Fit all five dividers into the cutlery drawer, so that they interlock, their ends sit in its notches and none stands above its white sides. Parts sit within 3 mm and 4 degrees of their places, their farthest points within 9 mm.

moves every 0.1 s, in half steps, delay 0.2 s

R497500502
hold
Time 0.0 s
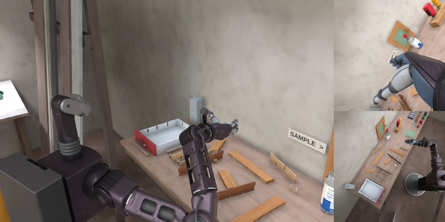C525 R545622497515493599592538489081t513490603i518589604m503590605r489590602l476588586e517658405

Ri501500500r500491501l500498501
R499498503m501500500r500464495l502480506
Ri502500500m502500500r502446473l505455497
Rr502456456l506448473
Rl504466460
hold
Rl500500487
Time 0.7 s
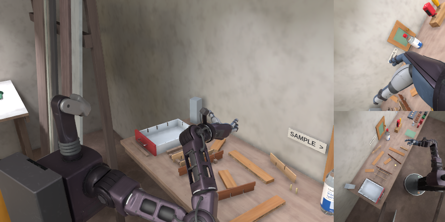C525 R545622497515493599592538489081t513490603i520589604m505590605r491537578l480544583e517658405

Rr500500498l501500498
R498496501r500500498l500500498
R498484501e500490500
R497466502r500500498e500472500
R497452502e500456500
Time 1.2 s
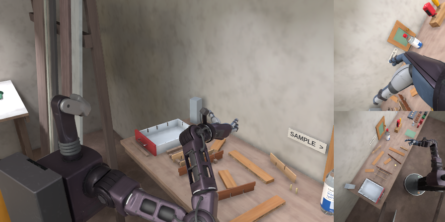C525 R545622497515493599592538489081t513489603i520589604m505590605r491533558l482532552e517658405

R497444502e499446498
R498450504r500500499e500454500
R499450503e500454500
R499456503e500460500
R498462501e499466503
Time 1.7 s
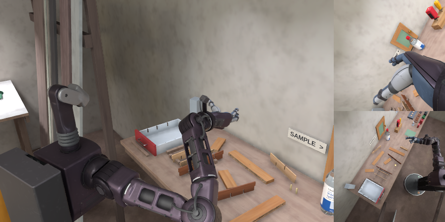C525 R545610497515493599592538489081t513489603i520589604m505590605r491533557l482532550e517646404

R497458502e501464502
R497456502e501462502
R497458502e501466502
R497474502e501484502
R499488503
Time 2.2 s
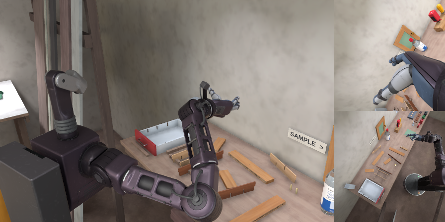C525 R545599497515493599592538489081t513489603i520589604m505590605r491533556l482532550e517635405

hold
hold
hold
hold
R497498502 B501501500
